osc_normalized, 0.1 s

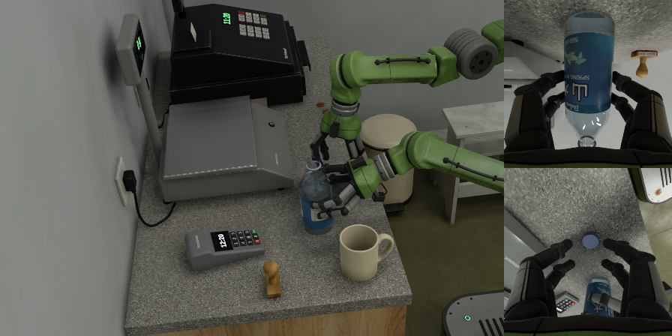R 566 -71 65, 17 4 -98, -84 53 -12, 44, tips 19 -30 147, 18 30 147, -18 30 147, -18 -30 147. L 630 73 89, 93 4 -37, -4 100 0, 60, tips 19 38 146, 18 -38 146, -18 -37 146, -18 37 146. Camera 728 1113 1031, 3 -78 -62, -99 6 -11

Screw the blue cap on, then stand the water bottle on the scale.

[0.000, -0.001, -0.004, 0.000, 0.000, 0.000, 0.32, 0.000, 0.008, 0.000, 0.000, -0.007, 0.000, 0.000, -0.007, 0.000, 0.000, 0.007, 0.000, 0.000, 0.000, 0.000, 0.000, 0.000, 0.000, 0.28, 0.000, 0.000, 0.000, 0.000, 0.000, 0.000, 0.000, 0.000, 0.000, 0.000, 0.000, 0.000]
